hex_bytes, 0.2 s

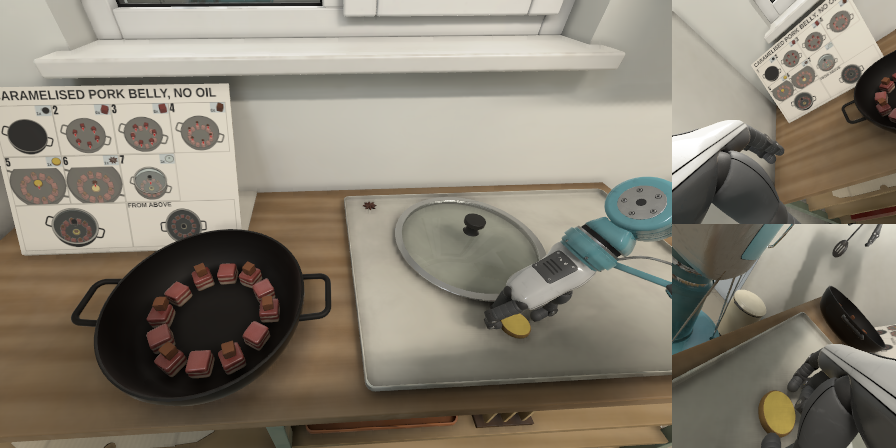R 276 428 251, 0 100 0, -98 0 -21, 33, tips 15 13 109, 15 80 110, 6 43 75. L -414 174 16, 0 100 0, 43 0 -90, 96, tips 15 12 123, 21 -106 124, 4 -106 125. Base. Head -26 42. Camera 438, 0 66 75, 100 0 0

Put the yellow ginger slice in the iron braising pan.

7FF800865800800800AFB80D8277DB80D7D87D9800800800800800800800800800000800800800800800800800800800800800800800800
